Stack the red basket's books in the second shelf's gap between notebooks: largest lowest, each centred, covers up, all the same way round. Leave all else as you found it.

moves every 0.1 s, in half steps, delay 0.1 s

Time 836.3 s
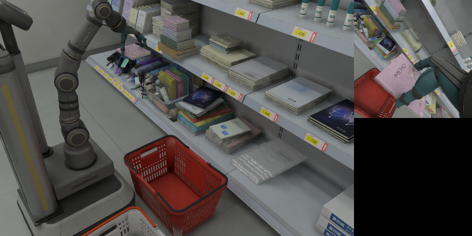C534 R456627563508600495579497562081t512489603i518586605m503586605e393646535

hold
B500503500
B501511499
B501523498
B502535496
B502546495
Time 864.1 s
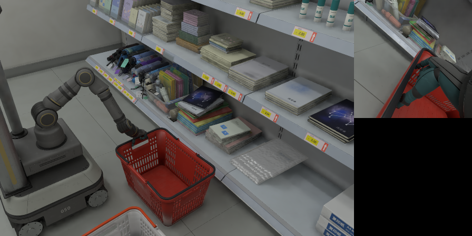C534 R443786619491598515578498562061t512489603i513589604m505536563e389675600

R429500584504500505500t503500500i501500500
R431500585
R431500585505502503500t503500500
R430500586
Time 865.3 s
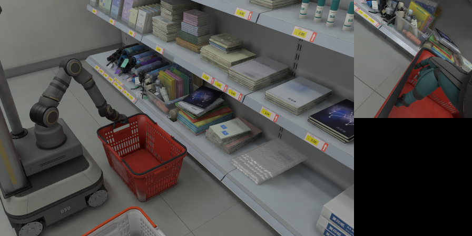C534 R410786659487597521580498560058t514490603i514585604m505536563e367671616

R428500585504502505500t503503500i500496501e430512540
R428500585t504503500i500496501e419518543
R430498586505502503500i500496501e410522542
R431498585t503501500i501496501e410526537
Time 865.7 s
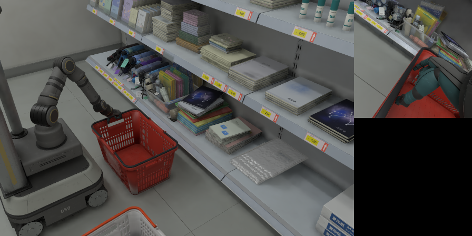C534 R400786670485596523580499560053t515493603i513581605m505536563e356673622

R431498585505502503500t501501500i500498501e412528531
R433500581e416530527
R439500575503502502500e425530521
R453498560t501500500e442526515
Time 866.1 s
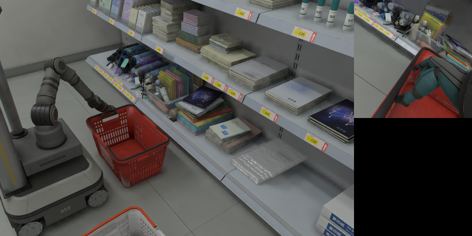C534 R389786685484596525581498559052t515494603i513580606m505536563e343677627

R468498542t501500500e459520510
R478498529502500501500i501500500e473514507
R485498521t501500500
R489500514i501501500
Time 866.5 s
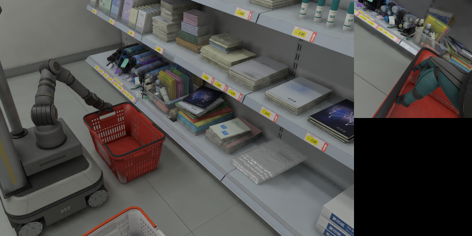C534 R385786689483595525581498559052t514494603i513580606m505536563e337680628

R497498505t502500500
R508488491
R519474476t503500500i501501500e497482489
R523452469t500498501i500504499e494466478
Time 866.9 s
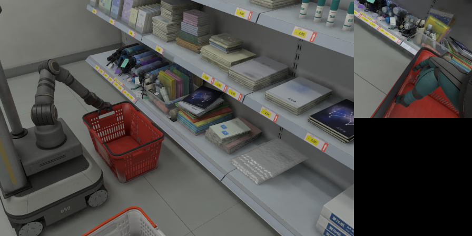C534 R386783688483595526581498559053t516494603i514581606m505536563e337679628

R520432470t498496501i500507498e492454467
R518412474t497497500i499507498e500436453
R516400477t498498500e514422441
R513402482e526422436
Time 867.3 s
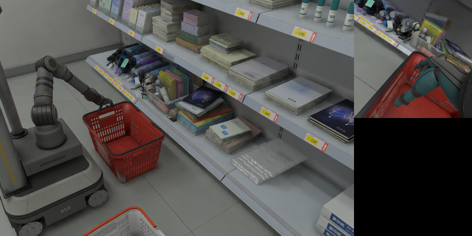C534 R388772685483595526581498559060t513490603i513589604m505536563e336670621

R511416486e530432438
R508444491e524456456
Re515476474
hold
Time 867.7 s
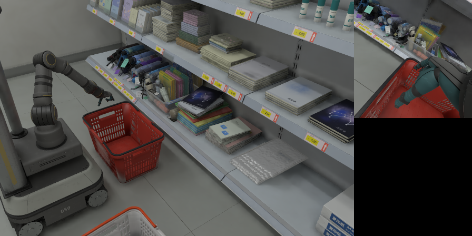C534 R390761683483595526581498559061t513489603i513589604m505536563e340662614

R500496500
hold
R500498500503500499500
hold
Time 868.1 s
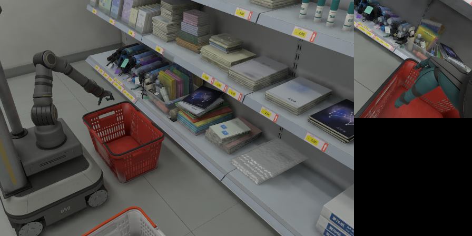C534 R390761683484595526581498559061t513489603i513589604m505536563e341661613

hold
R502498501500500500500
hold
hold
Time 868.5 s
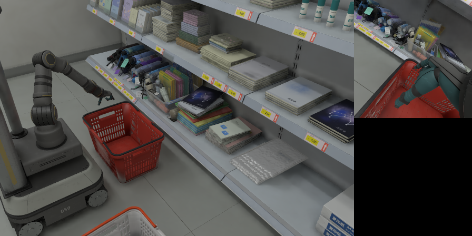C534 R390761683484595526581498559061t513489603i513589604m505536563e340662613

R501500498
R502496497
R504480486
R509458473
R514434457
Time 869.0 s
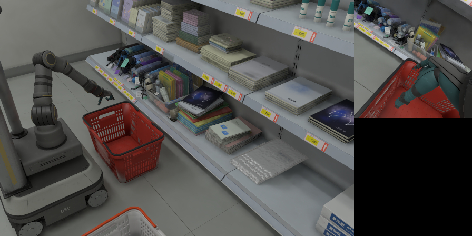C534 R390760682484595526581498559061t513489603i513589604m505536563e341660611

R517420447499500502500
R518422450e571444384
R517432459500500500500e568460394
R515440467e551474410
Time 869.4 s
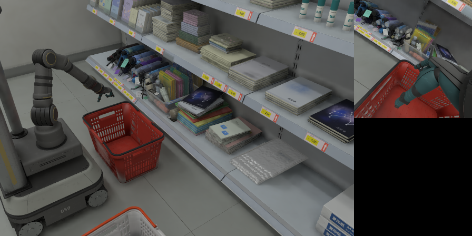C534 R393747674483595526581499559061t513489603i513589604m505536563e351651595

R512448472501500498500e532482426
R510452471
R511450469
R512446465
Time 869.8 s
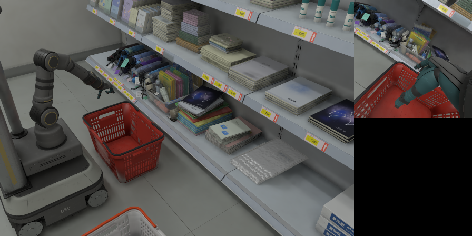C534 R395739669484595526581498559061t513489603i513589604m505536563e354648584

R509456473
R506474482
hold
hold
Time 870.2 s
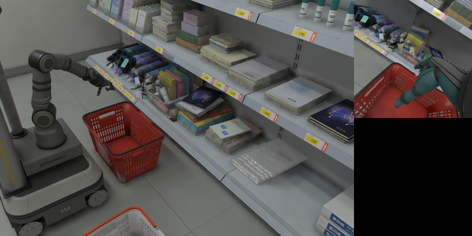C534 R396734666484595526581498559061t513489603i513589604m505536563e352647579

hold
hold
hold
hold
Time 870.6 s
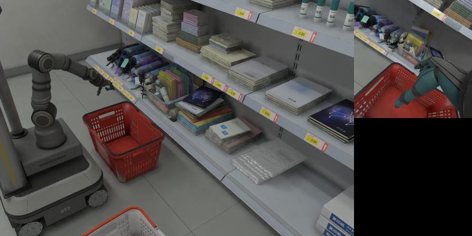C534 R396734666483595526581498559061t513489603i513589604m505536563e352647579

hold
hold
hold
hold
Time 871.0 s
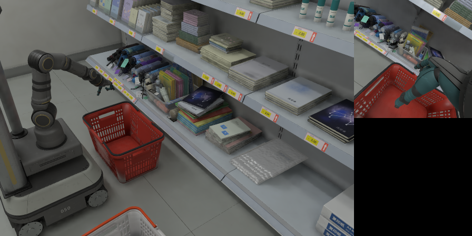C534 R396734666483595526581498559061t513489603i513589604m505536563e352647579

hold
hold
hold
hold
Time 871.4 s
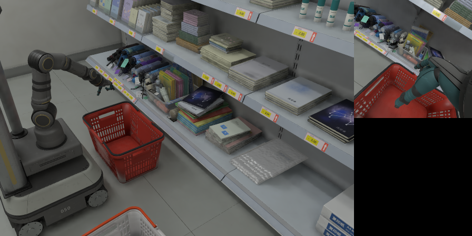C534 R396734666483595526581498559061t513489603i513589604m505536563e352647579

done
